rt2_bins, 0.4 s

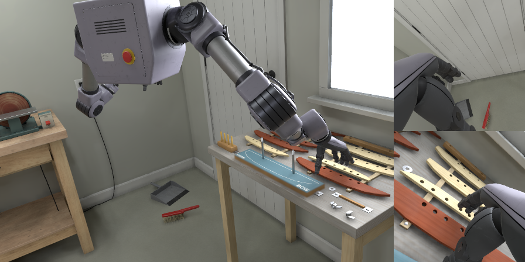R 300 -539 59, -2 1 -100, 88 -47 -2, 96, tips 15 -12 123, 26 105 124, 5 106 125, -16 106 122, -40 102 103. L 460 354 294, 1 0 -100, -100 1 -1, 96, tips 15 12 123, 26 -105 124, 5 -106 125, -16 -106 122, -39 -100 104. Base. Camera -814 -753 661, 77 53 -36, 52 -85 -13

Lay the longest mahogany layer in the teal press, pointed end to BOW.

0 128 128 128 128 128 128 0 128 128 128 128 128 128 128 128 128 128 128 128 128 128 128 128 128 128 128 128 128 0 128 128 128 128 128 128 128 128 128 128 128 128 128 128 128 128 116 137
